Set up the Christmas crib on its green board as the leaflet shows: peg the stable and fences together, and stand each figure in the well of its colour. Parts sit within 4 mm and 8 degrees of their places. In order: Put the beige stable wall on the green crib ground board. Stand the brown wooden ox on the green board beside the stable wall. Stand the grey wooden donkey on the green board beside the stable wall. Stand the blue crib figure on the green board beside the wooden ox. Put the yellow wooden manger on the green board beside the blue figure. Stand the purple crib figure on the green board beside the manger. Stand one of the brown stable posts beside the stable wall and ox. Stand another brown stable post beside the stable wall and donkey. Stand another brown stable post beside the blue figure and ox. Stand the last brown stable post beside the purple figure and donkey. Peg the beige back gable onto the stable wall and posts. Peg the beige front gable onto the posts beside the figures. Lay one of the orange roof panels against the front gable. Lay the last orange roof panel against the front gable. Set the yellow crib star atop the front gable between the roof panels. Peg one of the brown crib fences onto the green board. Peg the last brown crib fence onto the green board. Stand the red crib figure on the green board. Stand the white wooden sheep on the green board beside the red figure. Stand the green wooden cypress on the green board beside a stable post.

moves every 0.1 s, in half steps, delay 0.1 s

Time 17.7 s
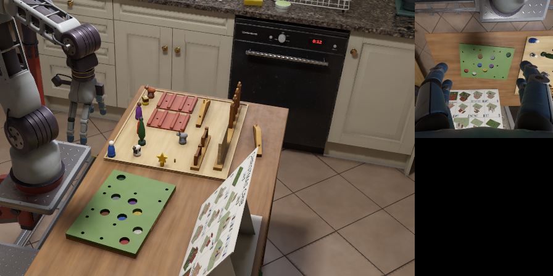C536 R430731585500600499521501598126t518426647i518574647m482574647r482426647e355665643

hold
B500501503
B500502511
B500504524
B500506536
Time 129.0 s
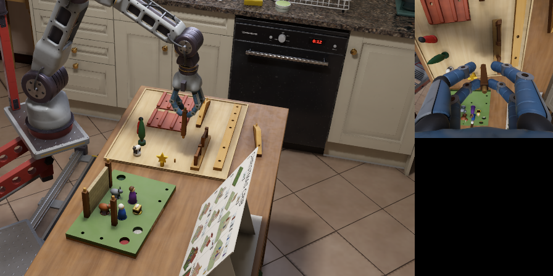C536 R494765654501600500596499472026t518479647i518521647m482513645r482487645e410669685

R425500377
R424500379500504500500
R424502379
R424508379499502502500
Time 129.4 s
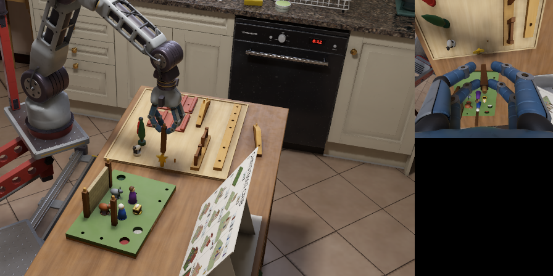C536 R478765629501600500595499470026t518479647i518521647m482513645r482487645e404668677

R428526384
R435542395497502501500
R454554425
R474556458
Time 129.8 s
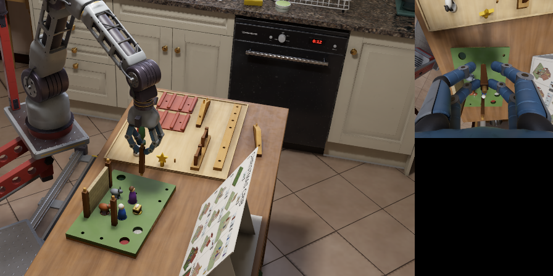C536 R464771607501600500595499469026t518479647i518521647m482513645r482487645e403671668

R492546486
R498526496
R502512501
R500504500
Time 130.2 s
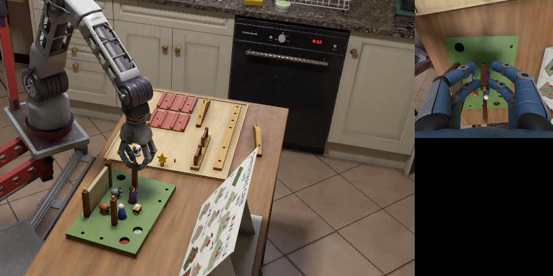C536 R462779604500600499595499469026t518479647i518521647m482513645r482487645e405672665

hold
hold
hold
R499502502498500496500
hold
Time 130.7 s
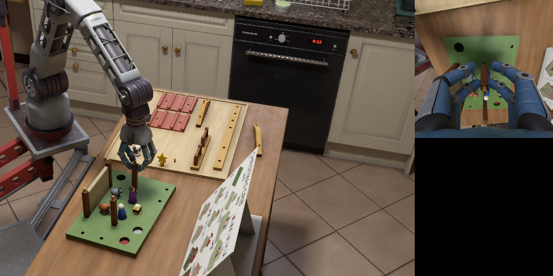C536 R462779604501600498595499469026t518479647i518521647m482513645r482487645e404672666

R500504500
R500508500501500498500
R500510500
R498512499
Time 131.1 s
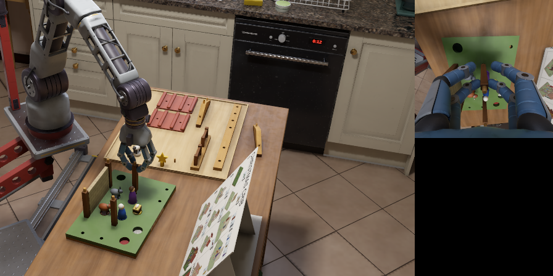C536 R462781604503600498595497469026t518479647i518521647m482513645r482487645e404672665

R500512500
R500512500
R500512500
R500510500
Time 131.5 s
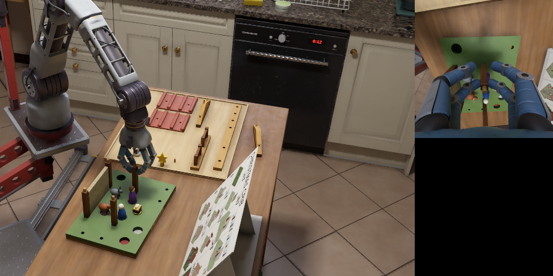C536 R462783604503600498595497469026t518479647i518521647m482513645r482487645e405672665

hold
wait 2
Rm500495498r500506498
R500498500m500499500r500501500
Rt500499500m500501500r500499500
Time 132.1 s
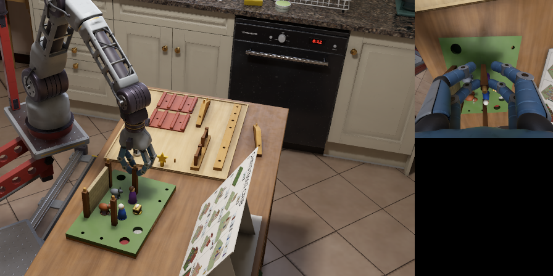C536 R462784604503600498595497469026t518479647i518521647m482514645r482487645e405672665

Ri500501500
Rt500498500i500502500m500501500r500499500
R500498500t500498500i500503500m500501500r500499500
R500492500t500495500i500505500m500505500r500495500
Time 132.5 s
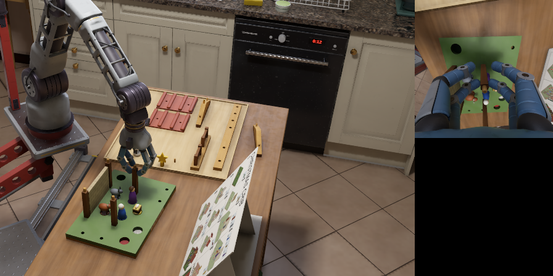C536 R462783604503600498595497469029t518477647i518522647m482516645r482485645e405672665

R500480500t500497500i500504500m500508501r500491501
R509460505m500508501r500491501
R522444518i500501500m500506501
R556454546500498500500r500496501
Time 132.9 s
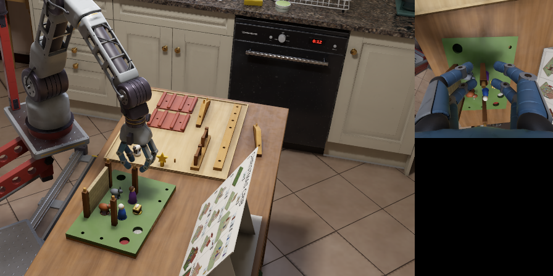C536 R464776605503600498595497469036t518474647i518526647m482523646r482477646e404671667

R588476570499494502500
R608496584499492502500m500501500
R610500588500490500500m500501500
R612502589503490499500
